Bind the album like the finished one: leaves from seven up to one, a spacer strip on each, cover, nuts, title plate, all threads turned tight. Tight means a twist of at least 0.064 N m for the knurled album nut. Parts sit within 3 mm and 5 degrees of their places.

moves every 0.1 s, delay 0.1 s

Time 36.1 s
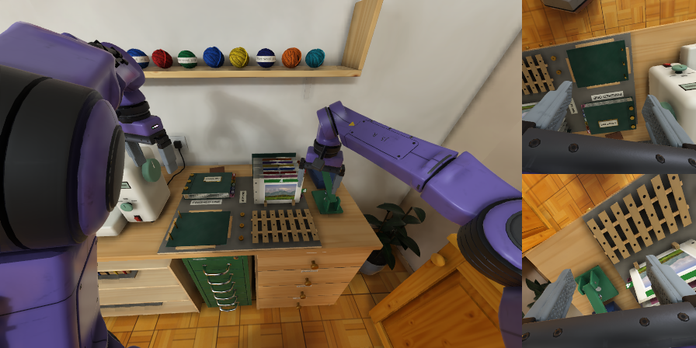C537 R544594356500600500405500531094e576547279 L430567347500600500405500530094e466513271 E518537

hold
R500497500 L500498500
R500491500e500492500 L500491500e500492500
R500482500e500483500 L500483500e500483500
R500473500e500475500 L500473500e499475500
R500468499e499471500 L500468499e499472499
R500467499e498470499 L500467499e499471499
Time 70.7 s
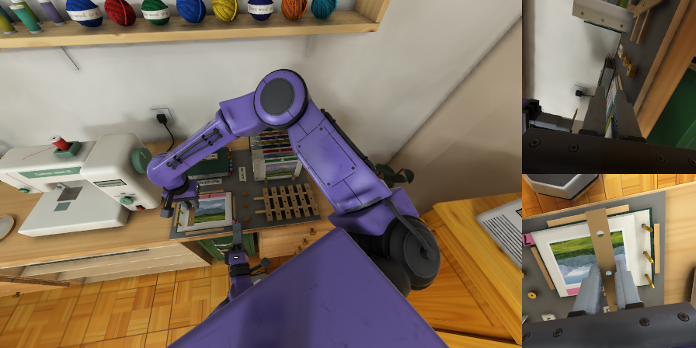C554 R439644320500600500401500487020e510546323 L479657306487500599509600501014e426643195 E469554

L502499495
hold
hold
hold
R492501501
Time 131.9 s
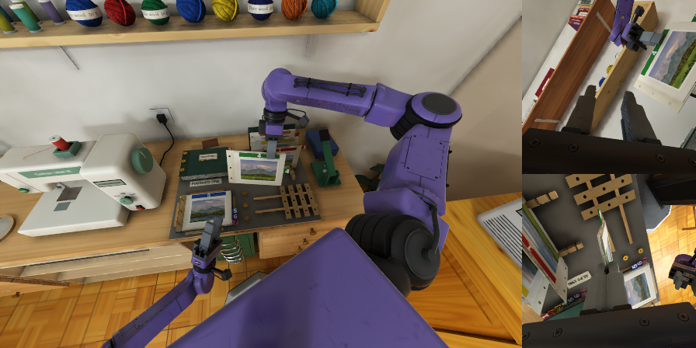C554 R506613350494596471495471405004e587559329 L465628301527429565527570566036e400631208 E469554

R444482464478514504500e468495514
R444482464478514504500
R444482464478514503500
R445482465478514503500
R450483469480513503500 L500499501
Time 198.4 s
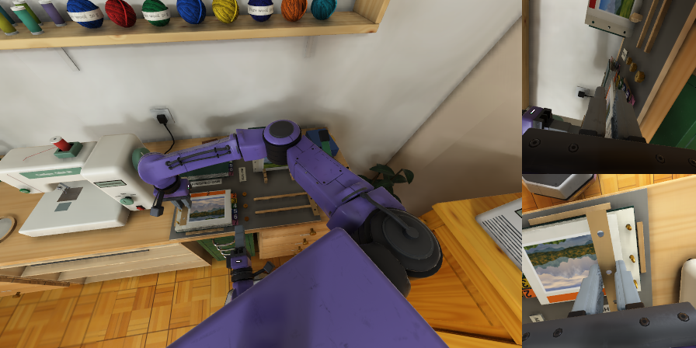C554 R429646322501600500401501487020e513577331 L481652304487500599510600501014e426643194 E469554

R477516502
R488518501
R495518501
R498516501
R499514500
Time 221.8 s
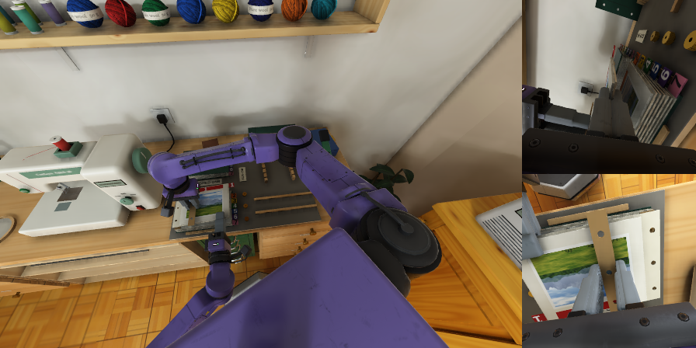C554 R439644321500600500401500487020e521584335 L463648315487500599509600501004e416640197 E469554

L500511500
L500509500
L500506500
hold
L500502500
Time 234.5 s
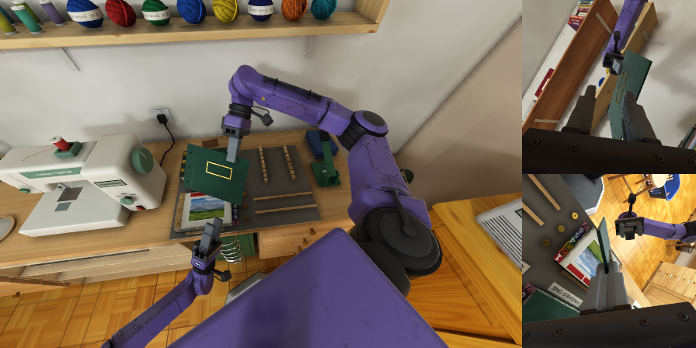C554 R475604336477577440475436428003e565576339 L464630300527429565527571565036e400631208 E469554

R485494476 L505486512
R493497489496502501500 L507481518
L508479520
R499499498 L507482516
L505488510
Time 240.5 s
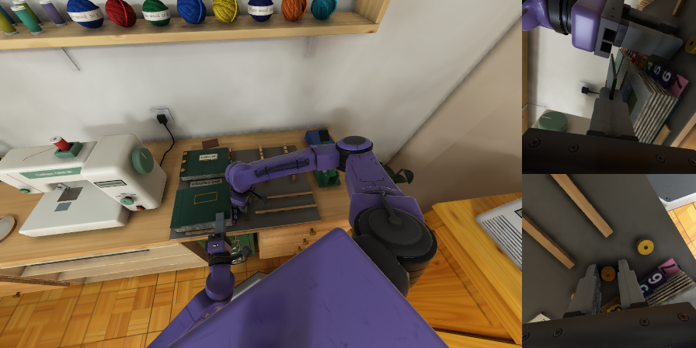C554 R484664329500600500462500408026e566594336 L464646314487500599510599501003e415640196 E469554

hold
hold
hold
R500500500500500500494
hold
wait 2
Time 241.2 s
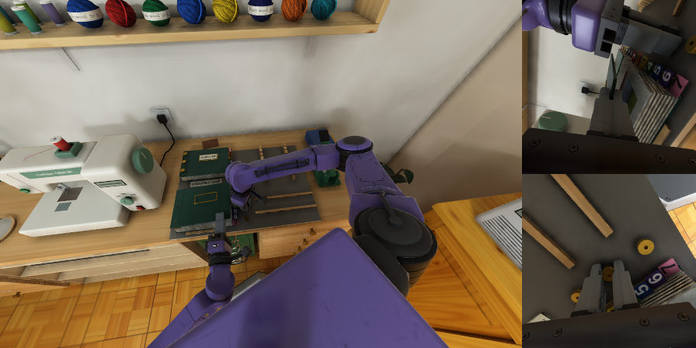C554 R484664329500600499462500408016e566594336 L464646314487500599510599501003e415640196 E469554

hold
R500494500
R500485500e502497501
R500470500e503491502
R500456500
R498446500500502500500
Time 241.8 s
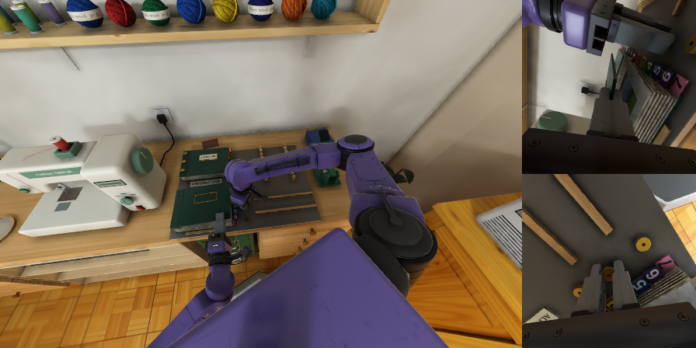C554 R484660329500600499462500408015e566593337 L464646314488500599510599501003e415640196 E469554

R495444499500504500500
R488454497500510500500e489477507
R480468496500515500500e480484507
R473482495500521499500e472490507
R469489494500524500500e467494505
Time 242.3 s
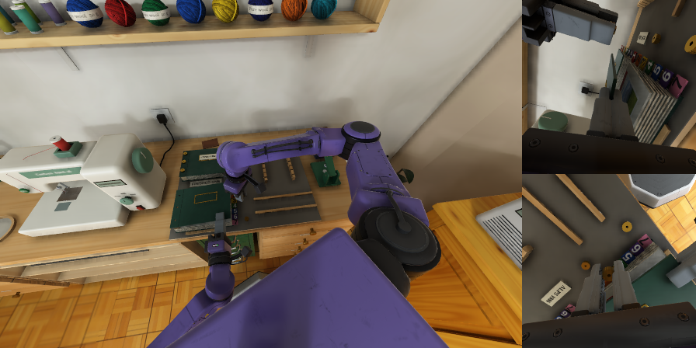C554 R481641329500600500454500411015e564583339 L464646314487500599510599501003e415640196 E469554

R467493494500525500500
R467494493500526500500
R467495493500526500500
R467495493500526500500
R465497493500526501500e466495499
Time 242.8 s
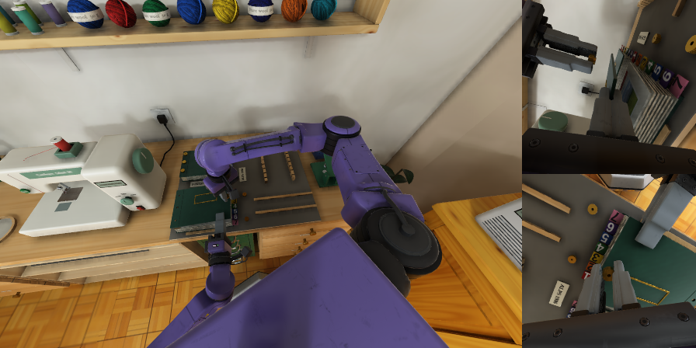C554 R468638326500600500427500432015e550580341 L464647314487500599510599501003e415640196 E469554

R463500493500526501500e463496497
R459506492500525501500e458501494
R455511492500525500500e456500492
R453515491501525500500e455503489
R454516491501524500500e454505486
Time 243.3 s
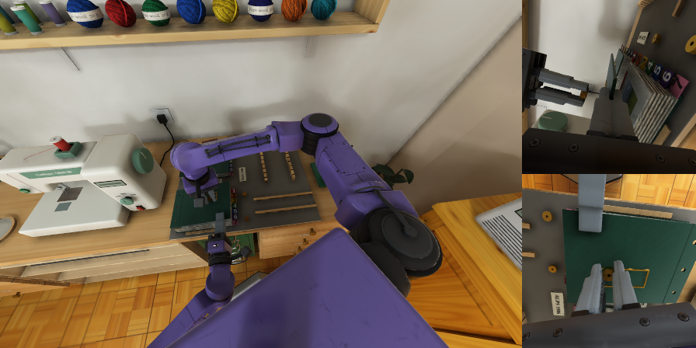C554 R453639323500600499408500462015e535578340 L464646314487500599510599501003e415640196 E469554

R463513493501519501500
R474510494500513501500
R486506497500508501500
hold
hold
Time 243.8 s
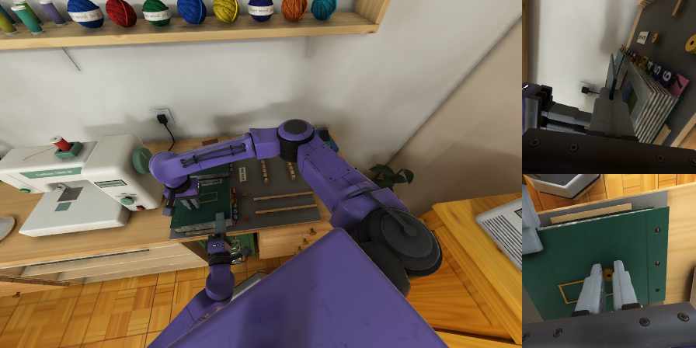C554 R439644321500600500401500486015e521580335 L464646314487500599510599501003e415640196 E469554

hold
hold
L500502500
L500504500
R500500500 L500508499
L500510499
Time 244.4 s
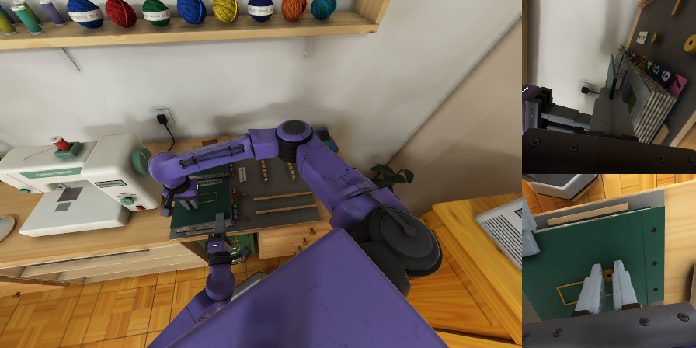C554 R439644321500600500401500487015e521580335 L464647314487500599510599501003e415640196 E469554

L501510499
L501508500
hold
L500503500
hold
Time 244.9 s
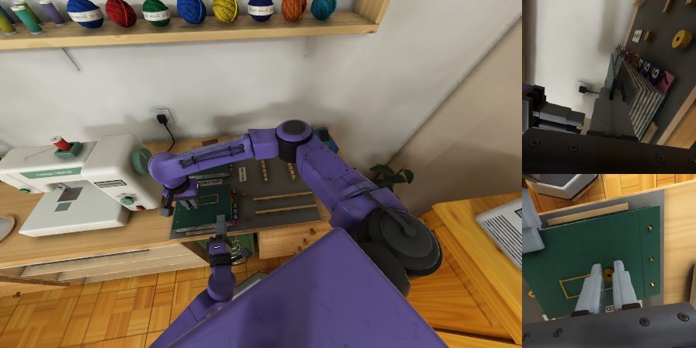C554 R439644321500600500401500487015e521580335 L464651314487500599510599501003e416640196 E469554

hold
hold
L500500500
L500501500
hold
L500501500500500500510
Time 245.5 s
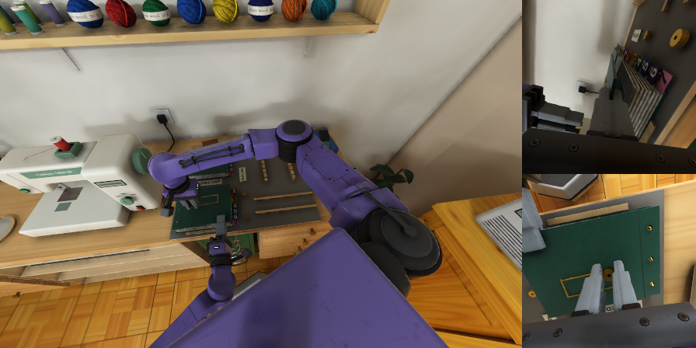C554 R439644321500600500401500487015e521580335 L464651314487500599510599501003e416640197 E469554

hold
hold
hold
L501500500
L505500500
L511499499
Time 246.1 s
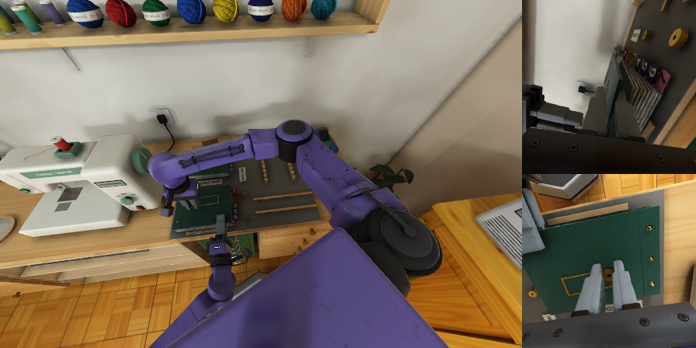C554 R439644321500600500401500487015e521580335 L464651314487500599510599501013e416640197 E469554

L522500498
L531500497
L536500494
L537499490
L532497480
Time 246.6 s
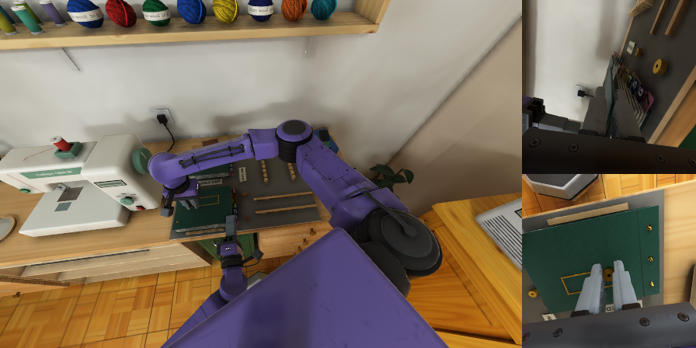C554 R439644321500600500401500487015e521580335 L474651312487500599510599501013e421642198 E469554

L525496472
L516497474
L509498481
hold
hold
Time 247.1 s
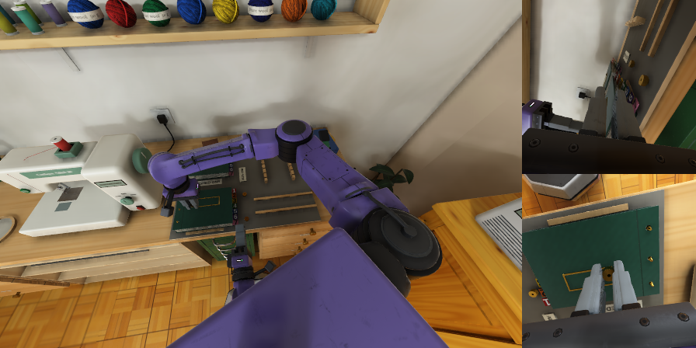C554 R439644321500600500401500487015e521580335 L482650304487500599510599501013e426643194 E469554

R500500500
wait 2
R497501497500496500500
R493502495500492500500
R487503491500485500500
R483504488500480500500e484509491
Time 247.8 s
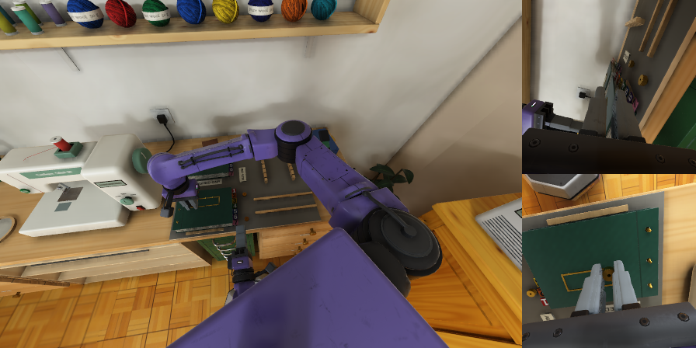C554 R438645320500600500401500484015e520580335 L482650303487500599510599501013e426643194 E469554

R480505485500477500500e482510489
R479505484500475500500e480512487
R479505484500474501500e480510487
R478506484500474501500e478510485
R479507485500475501500e480510485
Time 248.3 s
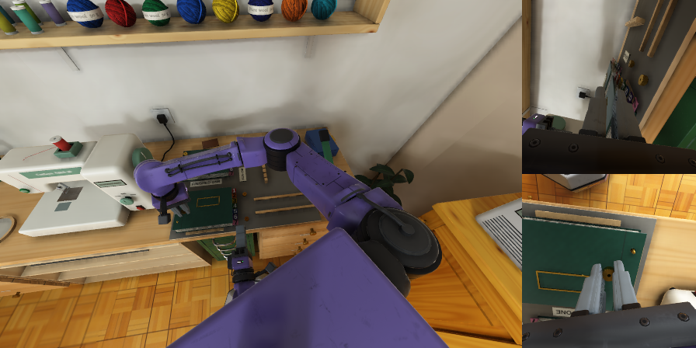C554 R430646315500600500411500455015e512584330 L482650303487500599510599501013e426643194 E469554

R481508486500478500500e482510485
R487512490500484500500
R492514494501490500500
R496515497
R498514499
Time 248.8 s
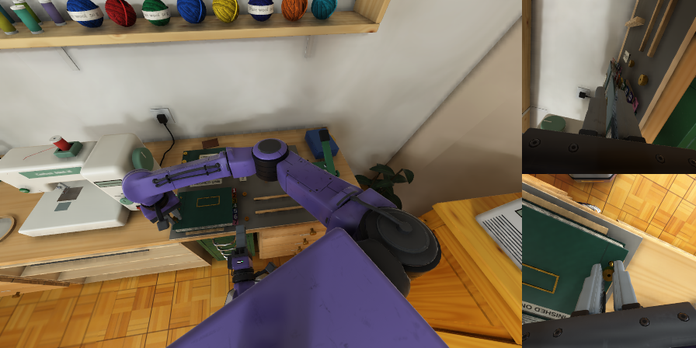C554 R424650310500600500426500432015e506587325 L482650303487500599510599501013e426643194 E469554

R499510500500499501500
R500506500
R500506500
hold
hold
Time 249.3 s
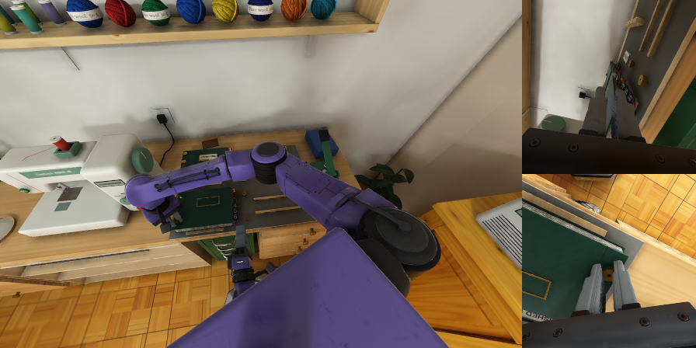C554 R423653310500600500428500431015e505589325 L482650303487500599510599501013e426643194 E469554

R500502500500517500500e500500500
R500502500500533500500
R500502500500546500500e500495501
R500502500499551500500
R500502500499553500500e498492501
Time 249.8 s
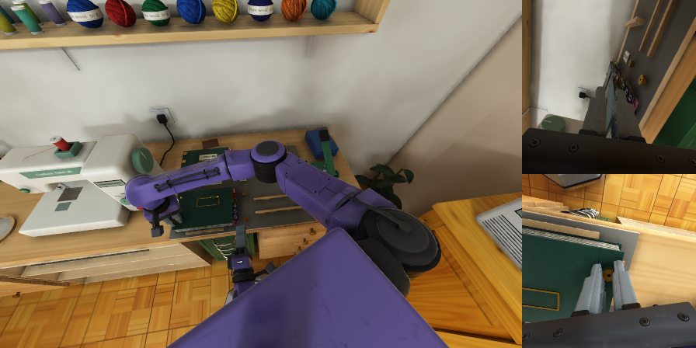C554 R423653310500600500409500458015e505588325 L482650303487500599510599501013e426643194 E469554

R500502500499551500500
R500502500500538500500e498496500
R500501500500518500510
R500501500500487500506
R500500500500458500500e501509499
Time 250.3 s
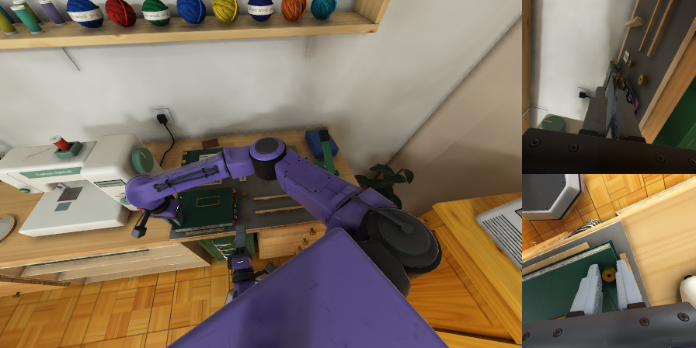C554 R423654310500600500400500507025e505585325 L482650303487500599510599501013e426643194 E469554

R500499500500438500500
R500499500500429500500e502514498
R500500500500426500500
R500501500500424500500e502514497
R500500500500424500500e502513497
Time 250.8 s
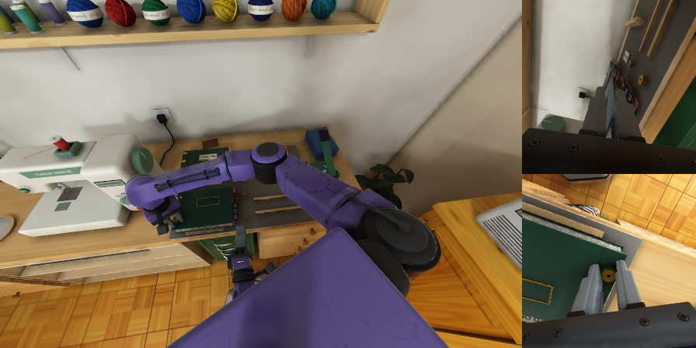C554 R423653310500600500428500430021e505589324 L482650303487500599510599501013e426643194 E469554

R500500500500424500500
R500500500500424500500e502511497
R500500500500424501500e501512497
R500500500500423501500e503513497
R500500500500424500500
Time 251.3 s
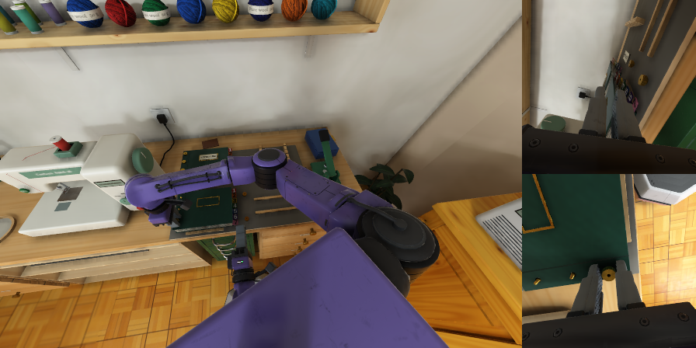C554 R423654310500600500524500403021e506593323 L482650303487500599510599501013e426643194 E469554

R500500501501424500500e501510496
R500500500500424500500
R500500500500424500500e501510496
R500500500500424501500e501511496
R501500500500423501500
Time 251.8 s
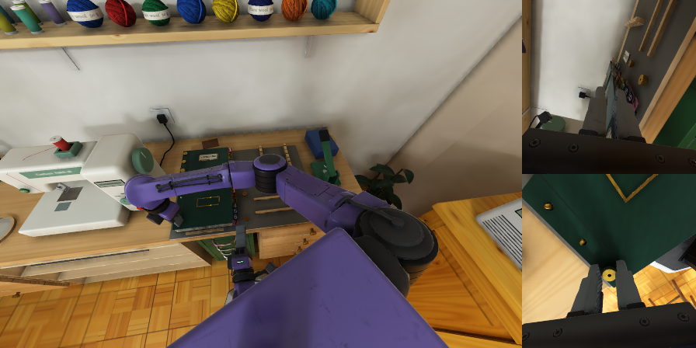C554 R423654310501600500596499473021e506597322 L482650303487500599510599501013e426643194 E469554

R500500500500427501500e502509497
R500500500500447500500
R500500500500474500487
R500500500500511500500e500500500
R500500500500542500500
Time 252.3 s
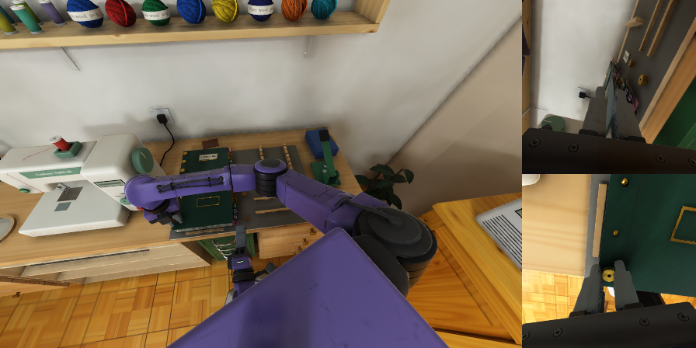C554 R423654310500600500589500545016e506600321 L482650303487500599510599501013e426643194 E469554

R500500500500562500500e500494503
R500500500500571500500e499493503
R500500500500575499500e499494502
R500500500500576499500
R500500500500576499500e499491503
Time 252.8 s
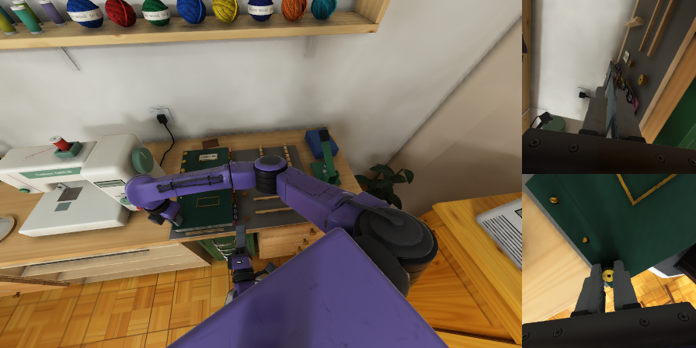C554 R423654310500600500593500462016e506598322 L482650303487500599510599501013e426643194 E469554

R500500500500576499500
R500500500500576499500e500490503
R500500500500576500500e499491503
R500500500500577500500
R500500500500577500500e499490503
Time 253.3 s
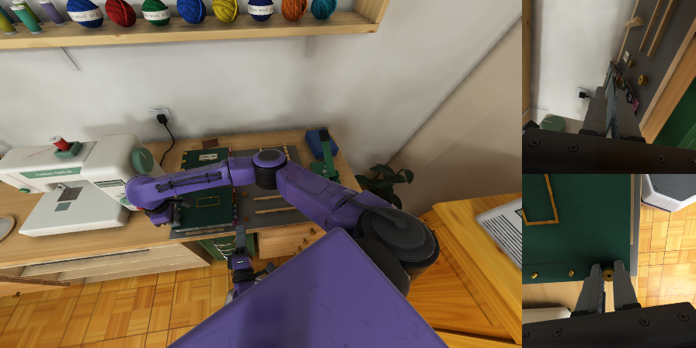C554 R423654310500600500514500401016e506594323 L482650303487500599510599501013e426643194 E469554

R500500500500577500500
R500500500500576500500e498491502
R500500500500576500500
R500500500500576500500e498489502
R500500500500576500500
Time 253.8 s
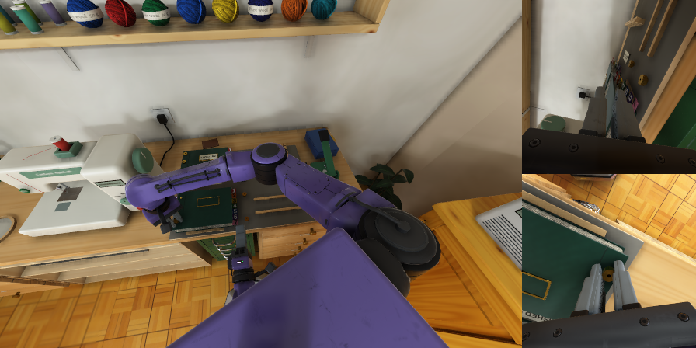C554 R423654310500600500415500447016e505588324 L482650303487500599510599501013e426643194 E469554

R500500500500572500500e497488501
R500500500500553500500
R500500500500527500510
R500500500499490500506e501504500
R500500500500459500500
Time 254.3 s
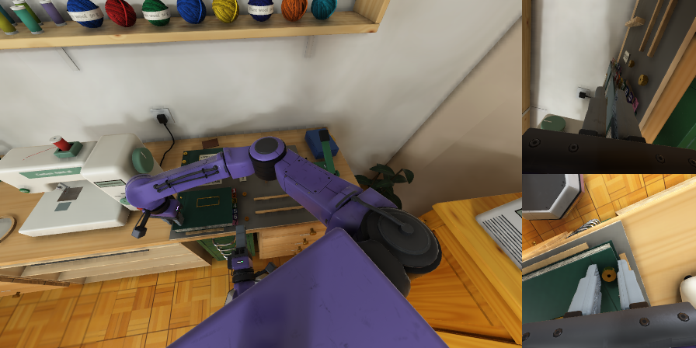C554 R423654310500600500400500508026e505585325 L482650303487500599510599501013e426643194 E469554

R500500500500438500500e501513498
R500499500500429500500
R500500500500426500500e502515497
R501500500500424500500
R500500500500424500500e502514497
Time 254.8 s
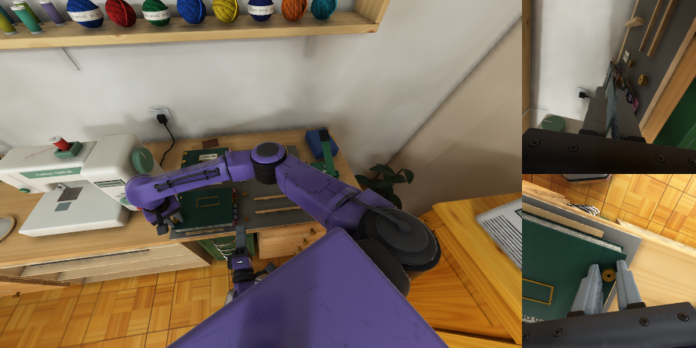C554 R423654309500600500428500431022e505589324 L482650303487500599510599501013e426643194 E469554

R500500501500424500500
R500500500500424500500e500513496
R500500500500424501500
R500500500500424501500e502512497
R500500500500424501500e501513496
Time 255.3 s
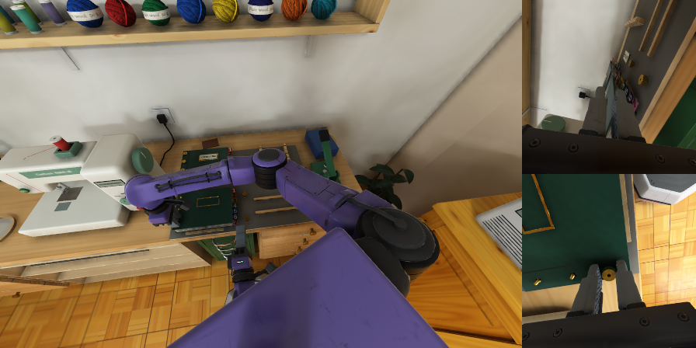C554 R423654310500600500524500403022e506593323 L482650303487500599510599501013e426643194 E469554

R500500500500423500500
R500500500500423500500e501510496
R500500500500424500500
R500500500500424501500e501511496
R500500500500424501500
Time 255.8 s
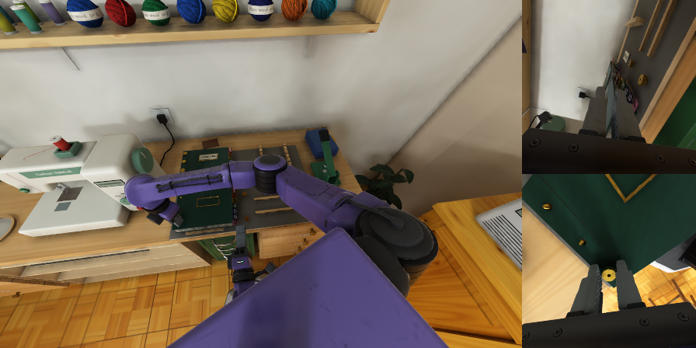C554 R423654310501600500596499472022e506597322 L482650303487500599510599501013e426643194 E469554

R500500500500428501500e501510496
R501500500501447500500
R500500500500469500500
R500500500500487500500
hold
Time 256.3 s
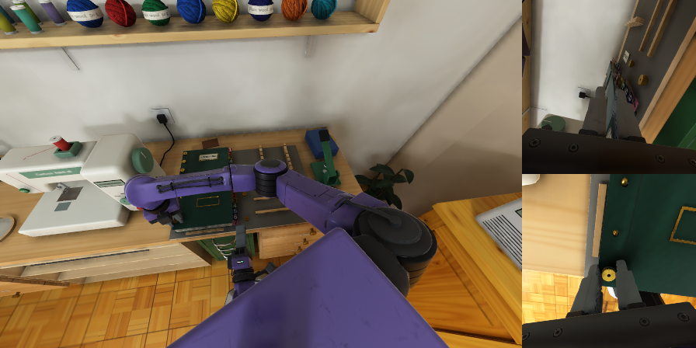C554 R423654310500600500589500547022e506600321 L482650303487500599510599501013e426643194 E469554

hold
hold
R500500500500523500487e501499501
R500500500500547500500
R500500500500565500500e500494503
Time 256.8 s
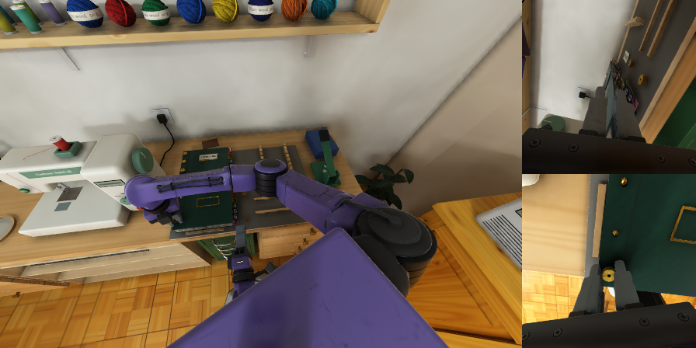C554 R423654310500600500592500538016e506600321 L482650303487500599510599501013e426643194 E469554

R500500500500572500500
R500500500500575499500e499493502
R500500500500576499500
R500500500500576499500e499491503
R500500500500576499500e499491503
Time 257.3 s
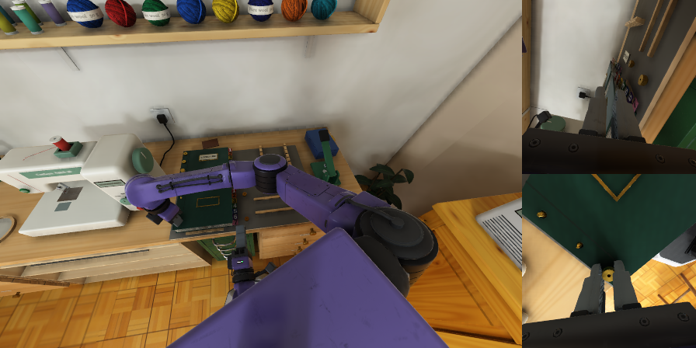C554 R423654310500600500583500444016e506597322 L482650303487500599510599501013e426643194 E469554

R500500500500576499500e498492502
R500500500500577500500
R500500500500577500500e499490503
R500500500500577500500
R500500500500576500500e500490503
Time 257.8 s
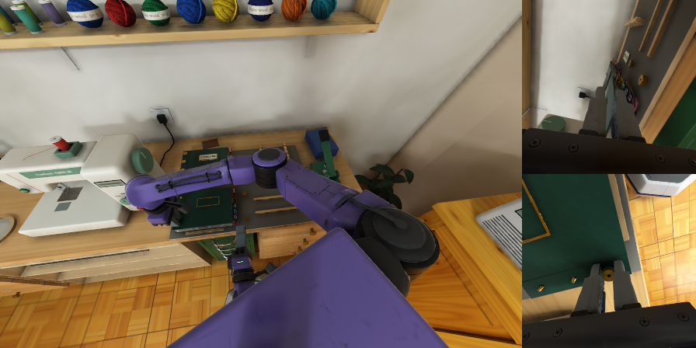C554 R423654310500600500492500400016e506593323 L482650303487500599510599501013e426643194 E469554

R500499500500576500500e499489503
R500499500500576500500
R500499500500576500500e498488502
R500499500500576500500
R500499500500573500500e498489501
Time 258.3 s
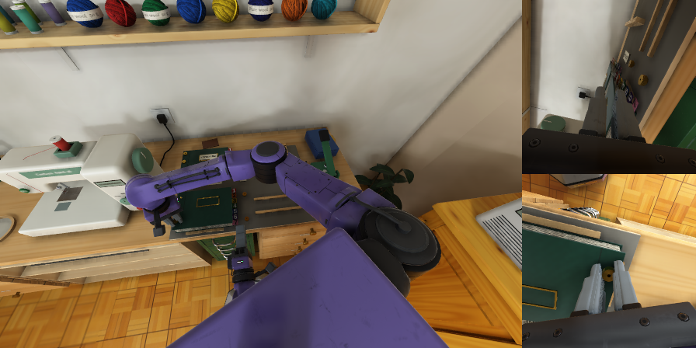C554 R423654310500600500410500457016e505588324 L482650303487500599510599501013e426643194 E469554

R500499500500553500500
R500499500500527500510
R500499500500490500505
R500500500499459500500e501508499
R500500500500438500500e503513499
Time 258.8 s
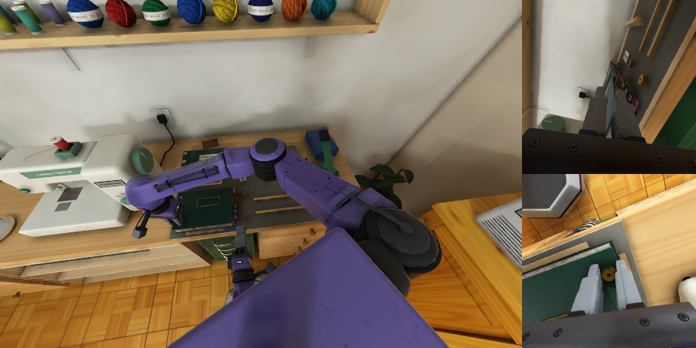C554 R423654310500600500400500493021e505586325 L482650303487500599510599501013e426643194 E469554

R500501500500429500500
R500500500500425500500e503513498
R501500500500424500500e502515497
R500500500500424500500
R500500500500424500500e501511497
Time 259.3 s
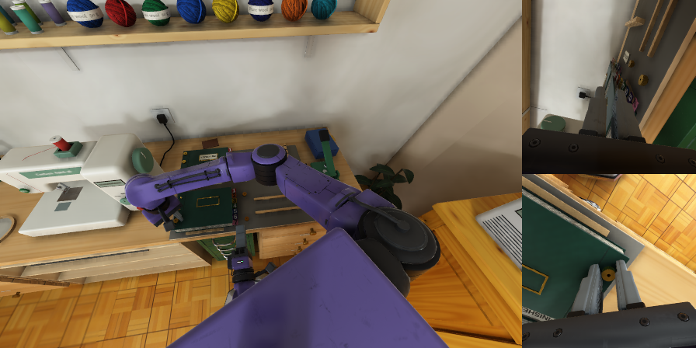C554 R423654310500600500444500417021e505590324 L482650303487500599510599501013e426643194 E469554

R500500500500424500500e500512496
R500500500500424500500
R500500500500424501500e501511497
R500500500500424501500e502511497
R500500500500424501500
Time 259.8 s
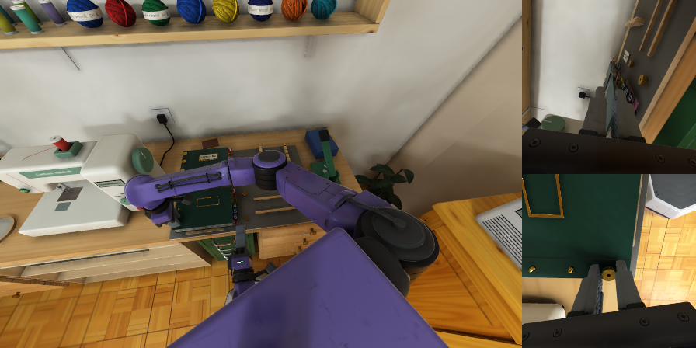C554 R423654310500600500543500410021e506594323 L482650303487500599510599501013e426643194 E469554

R501500500500424500500e501510496
R500500500500423500500
R500500500500423500500e501511495
R500500500500424501500
R500500500500428501500e501510496
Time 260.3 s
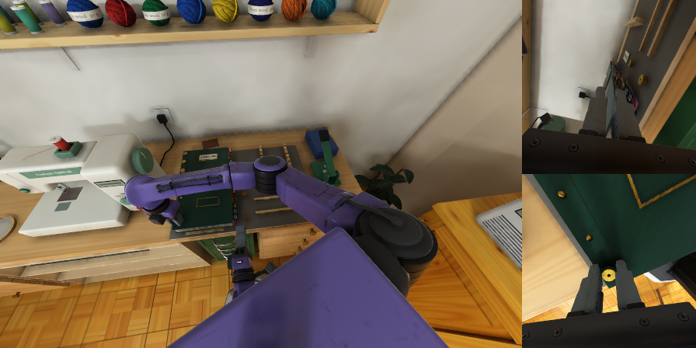C554 R423654310501600500600499493021e506598321 L482650303487500599510599501013e426643194 E469554

R500500500500447501500
R500500500500474500488
R500500500500511500500e500500500
R500500500500542500500
R500500500500562500500e500494503
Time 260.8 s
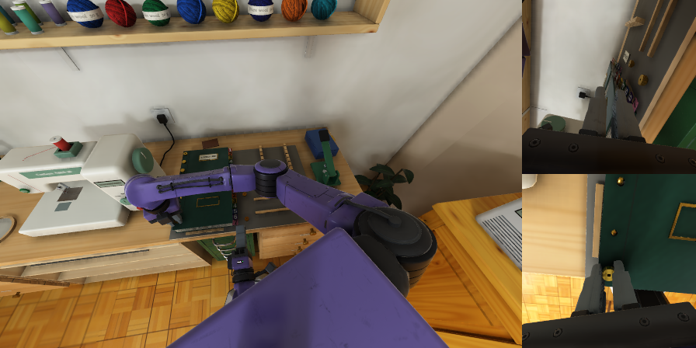C554 R423654310500600500593500536015e506600321 L482650303487500599510599501013e426643194 E469554

R500500500500571500500e499494503
R500500500500575499500
R500500500500576499500e499491503
R500500500500576499500
R500500500500576499500e499491503
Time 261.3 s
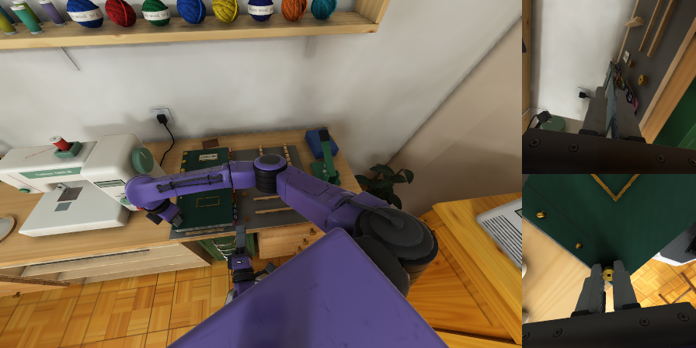C554 R423654310500600500582500443015e506597322 L482650303487500599510599501013e426643194 E469554

R500500500500576499500e499491503
R500500500500576499500e499493502
R500500500500576500500
R500500500500577500500e499489503
R500500500500577500500
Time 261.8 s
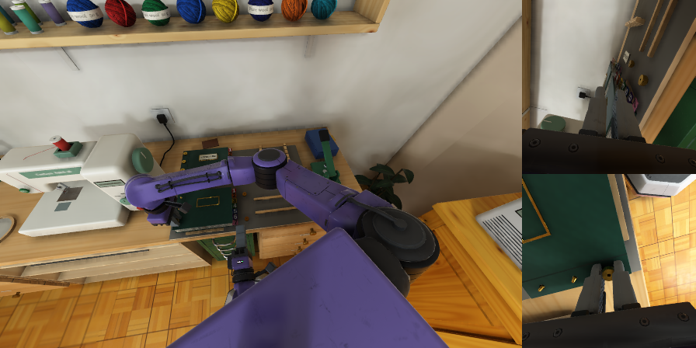C554 R423654310500600500492500400015e506594323 L482650303487500599510599501013e426643194 E469554

R500500500500576499500e499489502
R500500500500576500500
R500500500500576500500e499490502
R500500500500576500500
R500500500500573500500e497489501
